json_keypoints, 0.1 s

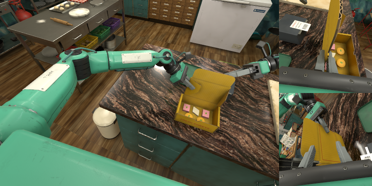R 677 -242 1142, -24 86 -45, 78 -11 -62, 53. L 637 -103 1067, -11 -81 -57, -99 14 0, 6. Base. Head 17 51. Camera 131 21 1570, 60 18 -78, 29 -96 0
{"right": {"points": [705.9, -345.6, 1196.4, 648.5, -238.4, 1165.2, 705.5, -246.3, 1119.7]}, "left": {"points": [649.8, -4.9, 1135.0, 623.7, -100.8, 1066.5, 649.6, -104.3, 1066.6]}, "base": [0.0, 0.0, 0.000], "head": [0.291, 0.887]}

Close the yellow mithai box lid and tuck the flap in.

{"right": {"points": [700.9, -313.9, 1206.1, 643.5, -206.8, 1175.0, 700.4, -214.6, 1129.4]}, "left": {"points": [649.6, -4.8, 1134.8, 626.6, -101.1, 1066.2, 646.9, -103.9, 1066.3]}, "base": [0.0, 0.0, 0.001]}
